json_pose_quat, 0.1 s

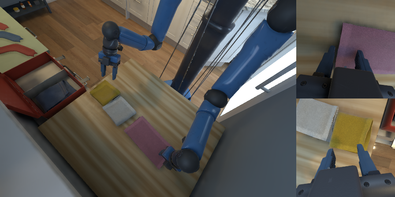R 492 -256 891, 37 17 -91, 41 -91 0, 50. L 587 237 787, -2 -15 -99, -5 -99 15, 46. Base. Camera 731 136 1483, -42 -22 -88, -65 75 12
{"right": {"position": [0.492, -0.256, 0.891], "rotation": [0.046, -0.956, -0.206, -0.205], "gripper": 0.050}, "left": {"position": [0.587, 0.237, 0.787], "rotation": [0.074, 0.997, -0.028, -0.006], "gripper": 0.046}, "base": [0.000, 0.000, 0.000]}

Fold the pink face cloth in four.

{"left": {"position": [0.587, 0.236, 0.776], "rotation": [0.074, 0.997, -0.028, -0.005]}}
